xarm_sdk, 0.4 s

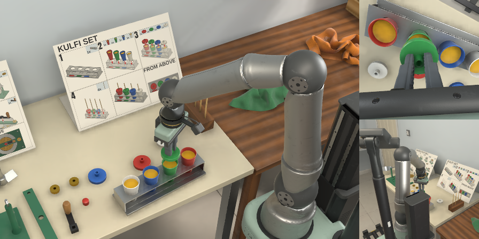R 259 -301 152, 0 0 -100, 86 50 0, 14. Base. Camera 759 550 1299, -37 -59 -72, -87 49 4
arm.set_servo_cartesian([258.7, -300.8, 152.3, 179.9, 0.3, 120.2])
arm.set_gripper_position(106)
base.move(0.0, 0.0, 0.0)

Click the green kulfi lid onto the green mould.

arm.set_servo_cartesian([258.2, -301.4, 130.5, 180.1, -0.1, 120.1])
arm.set_gripper_position(0)
base.move(-0.2, 0.0, 0.0)
